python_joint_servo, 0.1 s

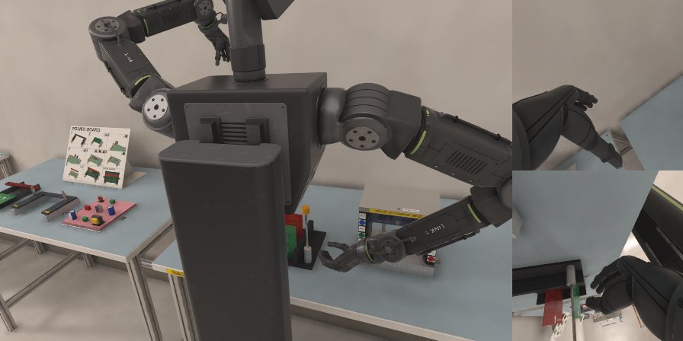R joints 29 69 -105 119 -138 -11 25, 228 -116 954, 59 80 -3, -50 34 -79, 14, tips 12 26 105, 18 53 105, 4 53 106, -10 53 102, -23 56 92. L joints -33 127 54 93 102 -70 34, 544 299 1438, 0 0 -100, -100 0 0, 81, tips 13 10 103, 18 -89 104, 3 -89 105, -11 -90 102, -24 -88 86. Torso joints 920. Base. Camera -557 -259 1559, 84 36 -40, 36 -93 -9
right.servo_j([0.499, 1.197, -1.836, 2.073, -2.417, -0.186, 0.431])
right.gripper.move(0.014)
right.move_thumb(0.012, 0.026, 0.105)
right.move_index(0.018, 0.053, 0.105)
right.move_middle(0.004, 0.053, 0.106)
right.move_ring(-0.010, 0.053, 0.102)
right.move_little(-0.023, 0.056, 0.092)
left.servo_j([-0.573, 2.211, 0.946, 1.622, 1.772, -1.230, 0.592])
left.gripper.move(0.081)
left.move_thumb(0.013, 0.010, 0.103)
left.move_index(0.018, -0.089, 0.104)
left.move_middle(0.003, -0.089, 0.105)
left.move_ring(-0.011, -0.090, 0.102)
left.move_little(-0.024, -0.088, 0.086)
torso.move(0.920)
base.move(0.000, 0.000, 0.000)

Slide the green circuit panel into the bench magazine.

right.servo_j([0.675, 1.072, -1.933, 2.168, -2.355, 0.070, 0.611])
right.move_index(0.018, 0.052, 0.105)
right.move_little(-0.023, 0.055, 0.092)
left.servo_j([-0.573, 2.210, 0.946, 1.623, 1.772, -1.230, 0.592])
